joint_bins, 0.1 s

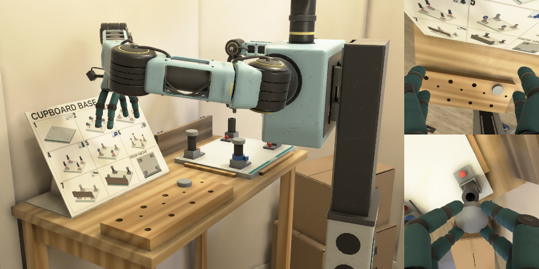R joints 79 87 -78 86 -91 91 -143, 417 -548 125, 0 0 -100, 79 -62 0, 21, tips 19 -18 130, 19 19 131, -19 18 130, -19 -18 131. L joints 98 31 -85 86 -84 99 -35, 513 122 208, 0 0 -100, 0 -100 0, 112, tips 19 66 131, 19 -66 131, -19 -66 131, -19 66 131. Torso joints 738. Base. Camera -196 1178 512, 39 -88 -27, -92 -40 0

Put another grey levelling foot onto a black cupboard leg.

128 128 128 127 128 128 127 13 128 128 128 128 128 128 128 128 128 128 128 128 128 128 128 128 128 128 128 255 128 128 128 128 128 128 128 128 128 128 128 128 128 128 128 128
